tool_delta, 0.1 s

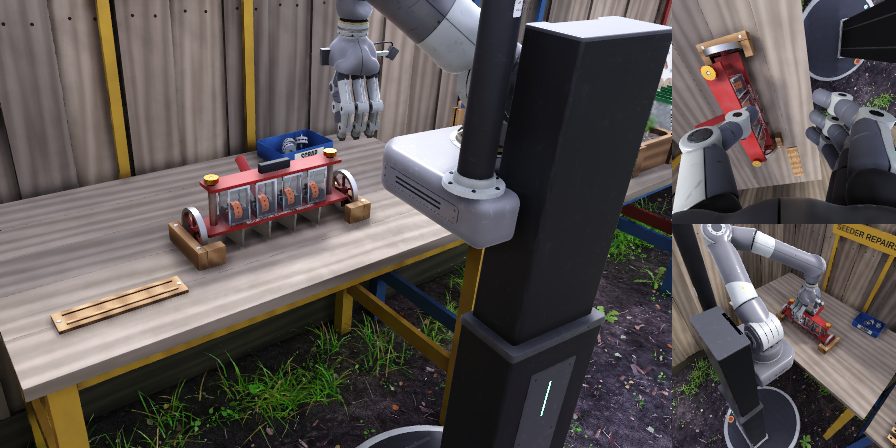R 43 413 1225, 0 100 1, 34 1 -94, 70, tips 0 -47 176, 30 45 178, 0 46 178, -30 45 178. Base. Camera 719, 2 47 88, 100 -4 0

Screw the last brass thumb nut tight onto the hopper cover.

R498512494499499492501t500499500i500500500r500500500 B500500500
